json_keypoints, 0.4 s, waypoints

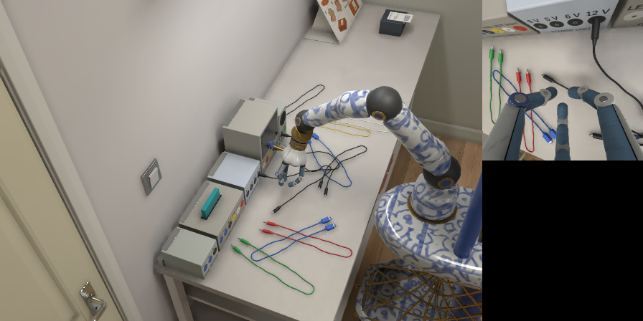R 551 82 913, 18 32 -93, -45 -82 -36, 21, tips 0 -19 147, 16 9 147, -16 9 146. Base. Camera 68 1230 2287, 35 -61 -71, -90 -43 -8
{"arm": {"points": [530.1, 43.9, 1024.5, 560.7, 98.7, 920.2, 542.1, 65.0, 905.2], "thumb": [0.0, -18.5, 146.9], "index": [16.1, 9.1, 146.7], "middle": [-16.5, 9.3, 146.4]}, "base": [0.0, 0.0, 0.000]}

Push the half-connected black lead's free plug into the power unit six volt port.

{"arm": {"points": [537.4, 91.7, 990.3, 556.6, 143.6, 881.9, 543.0, 106.7, 869.6], "thumb": [0.0, -18.8, 146.9], "index": [16.5, 9.2, 146.8], "middle": [-16.5, 9.2, 146.4]}, "base": [0.1, 0.0, 0.000]}
